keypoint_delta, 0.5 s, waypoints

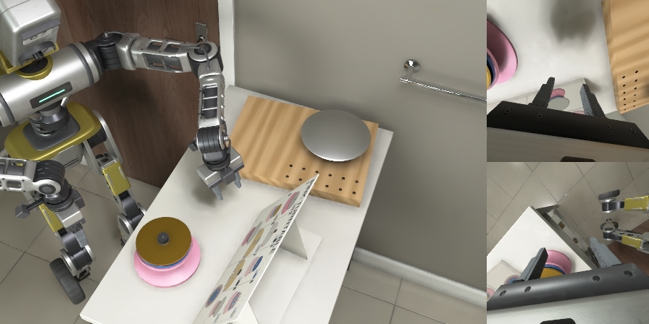R -424 1134 722, 1 100 0, -63 1 78, 82. L -48 1177 875, 18 98 2, 81 -16 56, 50. Base. Camera 1307, -1 77 64, 100 1 0

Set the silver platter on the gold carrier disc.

R500500500 L583514579518485523557494487 B500500500
